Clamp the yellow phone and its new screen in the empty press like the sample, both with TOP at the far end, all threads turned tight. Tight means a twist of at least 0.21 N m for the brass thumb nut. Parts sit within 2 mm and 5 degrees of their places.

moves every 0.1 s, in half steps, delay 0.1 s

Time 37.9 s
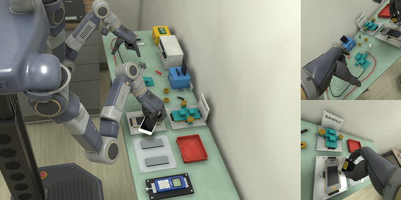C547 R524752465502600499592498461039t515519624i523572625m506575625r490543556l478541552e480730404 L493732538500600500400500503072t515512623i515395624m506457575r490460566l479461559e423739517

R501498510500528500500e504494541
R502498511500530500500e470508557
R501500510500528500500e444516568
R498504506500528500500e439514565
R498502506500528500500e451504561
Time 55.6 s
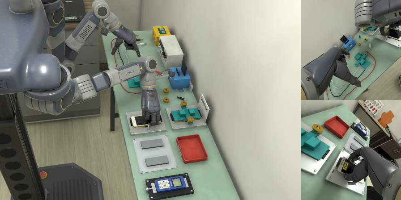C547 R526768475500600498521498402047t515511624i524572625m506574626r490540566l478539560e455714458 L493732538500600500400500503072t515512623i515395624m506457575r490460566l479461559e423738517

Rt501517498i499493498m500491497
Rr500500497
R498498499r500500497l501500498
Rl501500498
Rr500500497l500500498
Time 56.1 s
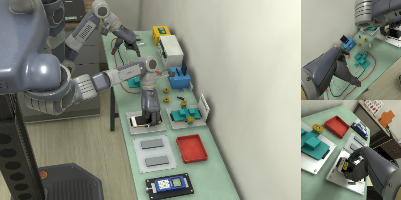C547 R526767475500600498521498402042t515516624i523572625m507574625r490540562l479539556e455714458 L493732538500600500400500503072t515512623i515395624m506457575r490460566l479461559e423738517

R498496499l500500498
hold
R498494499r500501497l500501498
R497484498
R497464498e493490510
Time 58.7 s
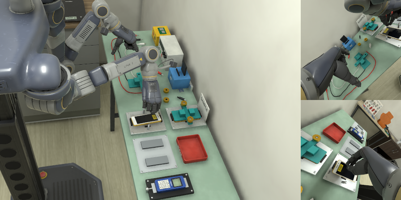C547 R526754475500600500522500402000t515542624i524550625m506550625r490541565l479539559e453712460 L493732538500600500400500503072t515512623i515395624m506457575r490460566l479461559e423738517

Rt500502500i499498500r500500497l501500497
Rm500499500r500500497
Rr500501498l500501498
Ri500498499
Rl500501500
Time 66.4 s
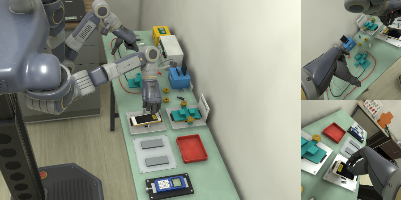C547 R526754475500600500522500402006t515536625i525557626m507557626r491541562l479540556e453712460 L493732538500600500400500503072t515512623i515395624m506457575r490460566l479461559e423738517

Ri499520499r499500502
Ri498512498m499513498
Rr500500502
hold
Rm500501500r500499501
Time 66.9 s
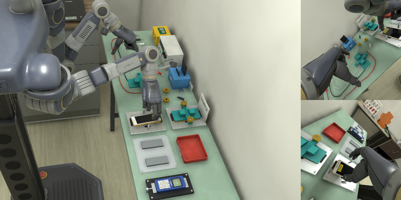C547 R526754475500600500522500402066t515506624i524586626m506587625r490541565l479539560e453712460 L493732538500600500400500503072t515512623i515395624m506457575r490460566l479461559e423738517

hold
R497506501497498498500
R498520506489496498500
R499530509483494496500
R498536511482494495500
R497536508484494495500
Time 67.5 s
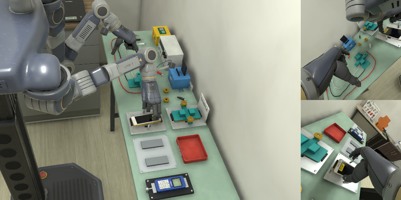C547 R526758476502600492524492403066t515506624i524587626m506587625r490540566l479539560e455711460 L493732538500600500400500503072t515512623i515395624m506457575r490460566l479461559e423738517

R499532502491496496500
R498528496
R499522494498500499500
R499514494
R499506497
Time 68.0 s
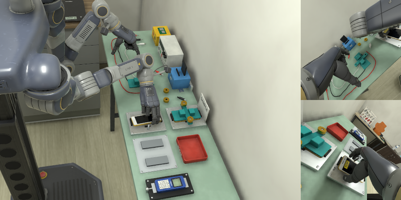C547 R526767477505599484527483405066t515506624i524587626m506587625r490540566l479539560e458712459 L493732538500600500400500503072t515512623i515395624m506457575r490460566l479461559e423738517

hold
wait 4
Rt502500501
hold
Rt502503500i500498500m500498500
R498504496502500501500t501504500i500495500m500495500
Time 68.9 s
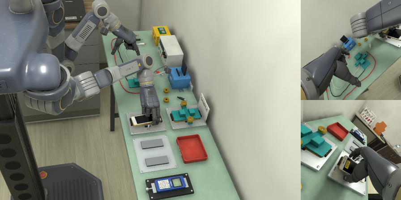C547 R526767477505599484526484405066t514507625i524587626m506587625r490540566l479539560e458712459 L493732538500600500400500503072t515512623i515395624m506457575r490460566l479461559e423738517

R499502494t501503500
R499502494502500501500t501505500i500495500m500495500
Ri500501500m500495500
Rm501500500
Rt500505500m500501500
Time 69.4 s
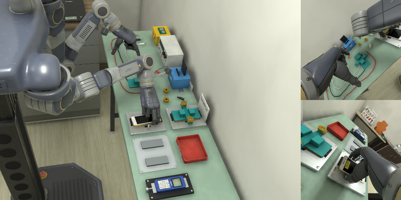C547 R526768476504599486527485405058t515510624i524583626m506582626r490540566l479539560e457712459 L493732538500600500400500503072t515512623i515395624m506457575r490460566l479461559e423738517

hold
Rt500505500
Rt500502500i500498500m500497500
Rt500507500i500496500m500495499r500501498l500501498
Rt500512499i499493500m500492499r500500497l501500497
Rt501513499
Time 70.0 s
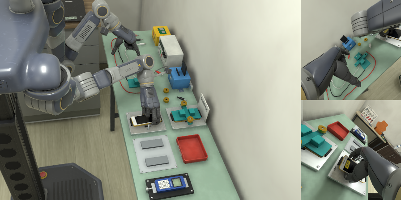C547 R526768477504599486527485405056t515513625i524584626m506583625r490540565l478539559e457712459 L493732538500600500400500503072t515512623i515395624m506457575r490460566l479461559e423738517

Rt501513499i499494500m500492499r500500497l501501497
Rr500500497l501501497
hold
Rt500513498r500501497l500500498
hold
Rr500501497l500500498
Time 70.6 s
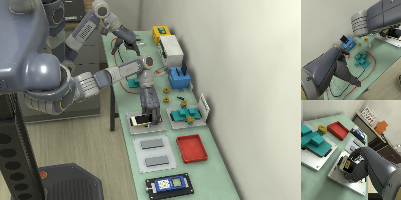C547 R526768477504599486527485405055t515513624i523583626m506582625r490541559l479540554e457712459 L493732538500600500400500503072t515512623i515395624m506457575r490460566l479461559e423738517

hold
hold
Rr500501499l500501499
hold
hold
Rr499501499l500501499
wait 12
R498500496502502501500
R499500494504504501500
R499500494506506502500
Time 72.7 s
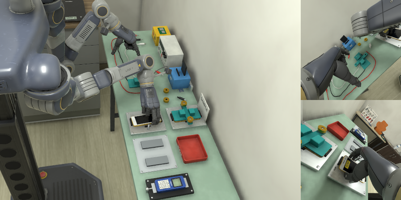C547 R526768477504599486526486405055t515513624i523583626m506583625r489543556l478542551e457712459 L493732538500600500400500503072t515512623i515395624m506457575r490460566l479461559e423738517

R499500494506504502500t500512499i500493499m500493499
R500502493505502503500t500505500i501498499m500494499r500500501l501500501
R499504494507500504500t501505500i500498500m500495499r500500502l501499502
R501508496507500504500t501504500
R499508497505500503500t501506499i500498500m500495499
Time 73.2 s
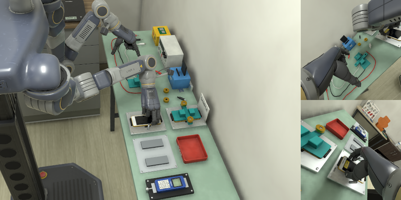C547 R526768476501600492524492403043t515520624i524578625m507579625r490542557l478542552e457713459 L493732538500600500400500503072t515512623i515395624m506457575r490460566l479461559e423738517

R498508496504500505500t501507499i500497500m500494499
R499510494504500505500
R498510496503500502500t501508499m500493499r500501498l500501499
hold
hold
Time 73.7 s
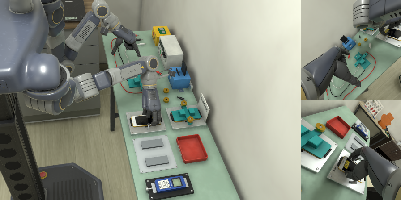C547 R526768476498600496523497403043t515520624i523577625m507579625r490543558l478541553e457713458 L493732538500600500400500503072t515512623i515395624m506457575r490460566l479461559e423738517

hold
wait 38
R499506497l500500499
R499498497t501505500i500499500m500496499r500499501l501499500
R498474496t501496500i500503500m500501499r500500503l500500502
R498446496t500489501i500507500m500505500r500498508l501497505
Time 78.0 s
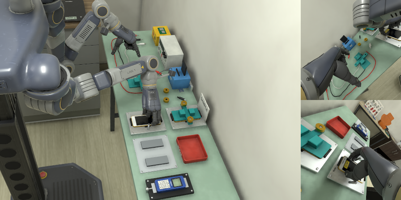C547 R526767476498600497524497403042t515521624i523577625m507578625r490543557l478541552e457713458 L493732538500600500400500503072t515512623i515395624m506457575r490460566l479461559e423738517

R497416493500496500500t500487500i500508500m500508500r500499505l501498507e486486515
R497400486500488500500e480486516
R496400466502472501500r500500502l500500504e458496509
R496414445502454501500t500499500m500501500e439510498
R492444424500438500500r500500502l500500501e435536472
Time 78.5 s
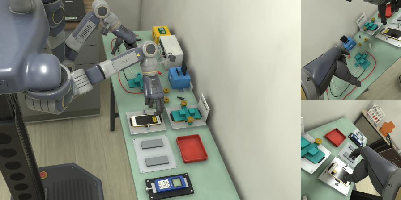C547 R526744471498600498538499408062t515508624i523585625m507585625r490541564l479539559e451711461 L493732538500600500400500503072t515512623i515395624m506457575r490460566l479461559e423738517

R493468412501428498500
R493486407501424498500r500499501
R493496407501422498500
R492498409500422500500r500499501
R494498410500424500500
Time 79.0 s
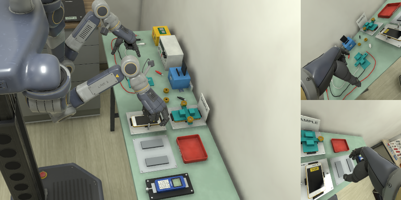C547 R524738448500600499588499453062t515508624i523585625m507585625r490540565l478539560e437726445 L493732538500600500400500503072t515512623i515395624m506457575r490460566l479461559e423738517

R494498410502424501500
R493498412502424501500
R492498414502424501500
R491498418502428501500
R493498434503440499500
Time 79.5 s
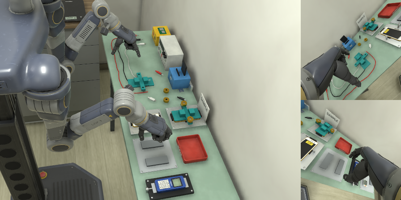C547 R523738424500600499598500521062t515508624i523585625m507585625r490540566l478539560e441737421 L493732537500600500400500503072t515512623i515395624m506457575r490460566l479461559e423738517

R496498455503454499500
R498498477500474500500
hold
hold
hold
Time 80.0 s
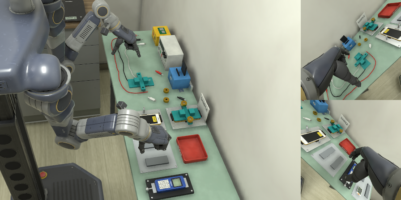C547 R523737416500600500588500547062t515508624i523585625m507585625r490540566l478539560e449736423 L493732538500600500400500503072t515512623i515395624m506457575r490460566l479461559e423738517

R498500499
hold
R497504501
hold
hold
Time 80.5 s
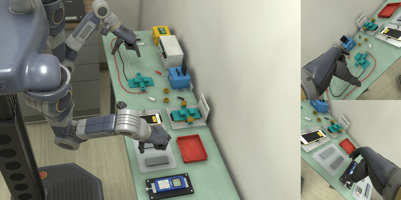C547 R522738416500600500588500547062t515508624i523585625m507585625r490540566l478539560e449737423 L493732538500600500400500503072t515512623i515395624m506457575r490460566l479461559e423738517

hold
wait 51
L518514498500492500500t500497501i500508502
L538530496500484500500t500489502i500510502
L555544496500478500500t500489501i500509501
L563552498501474498500t500496501i500507501
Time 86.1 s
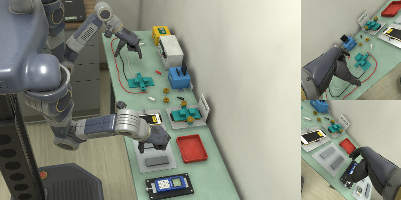C547 R522738416500600500588500547062t515508624i523585625m507585625r490540566l478539560e448737422 L497736537500600500400500497065t515509624i515401625m506457575r490460566l479461559e423739516

L560564496501476498500t500486502i501518501m500500497r500500498l500500498
L548572496501480498500t500499500i500502500m500500499r500500499l501500500
L530572498501488498500t500485500i500512500m500500498r500500498l500500499
L514566500501494498500t500506498i499490499m500500502r500500501l500500501
L503550499t500505499l500500501
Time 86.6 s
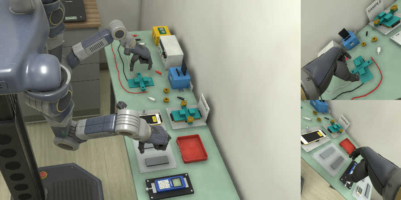C547 R522738416500600500588500547062t515508624i523585625m507585625r490540566l478539560e448737422 L512753537500600500402500479046t515496626i515413626m506457573r490460565l479461559e422739512

L498532499
L498514499
L498504499
hold
hold
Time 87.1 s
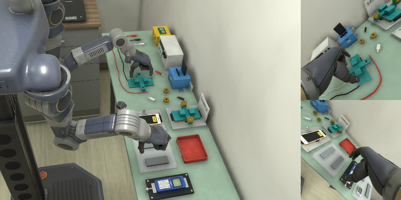C547 R522738416500600500588500547062t515508624i523585625m507585625r490540566l478539560e448737422 L512761537500600500403500478055t515501625i515406626m506457575r490460566l479461559e419739508

L500518500
L501536498500498500500
L499536497
L498528499
hold
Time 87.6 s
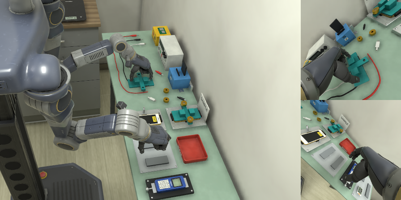C547 R522738416500600500588500547062t515508624i523585625m507585625r490540566l478539560e448737422 L513768537500600500403500477055t515501625i515406626m506457575r490460566l479461559e418739506

L498504499
hold
L498498499
Lt500497500i501503500
Lt500496500i501504500
Li500504500
Lt500497500i500504500
Lt500497500i500504500
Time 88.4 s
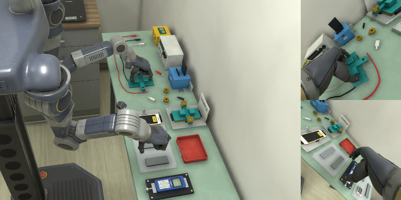C547 R522738416500600500588500547062t515508624i523585625m507585625r490540566l478539560e448737422 L513769537500600500403500477048t515497625i515410626m506457575r490460566l479461559e417739506

Lt500497500i500504500
Lt500497500i500504500
Lt500497500i500504500
Lt499500500i500501500
Lt500494500i500506500m500500498r500500499l500500499
Lt500488500i500512500m500500497r500500497l500500497
Lt501484499i501516499m500500497l501500497
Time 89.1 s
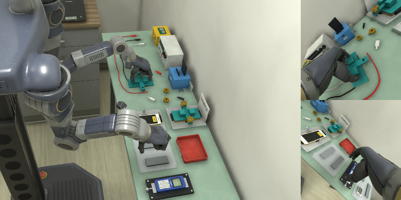C547 R522738416500600500588500547062t515508624i523585625m507585625r490540566l478539560e448737422 L513769537500600500403500477044t515494625i515415626m506457574r490460566l479461559e417739506

L498494499m500500497r500500497
L498472499t501483499i501516499m500500497r500500497l501499498
L499444497m500500497l500500498
L501422484m500500497r500500497l500500498
L502414468m500500497r500500497l500500498
